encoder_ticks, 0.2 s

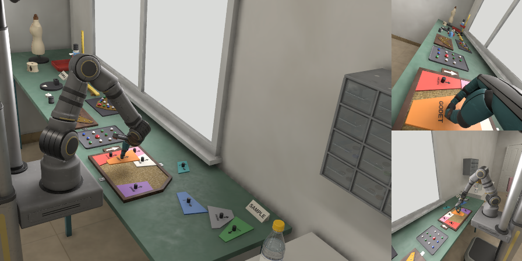R joints -33 22 -35 132 -105 -57 67, 351 128 849, -27 18 -95, 49 87 3, 3, tips 13 28 104, 13 50 105, 5 37 53. Torso joints 511. Base. Camera -314 -1287 1739, 53 73 -44, 83 -55 9
1668,2296,1644,3546,850,1397,2809,3,13,28,104,13,50,105,5,37,53,511,0,0,2048

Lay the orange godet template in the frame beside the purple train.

1667,2295,1645,3546,850,1397,2810,0,14,38,100,15,40,101,5,37,53,512,0,-43,2048
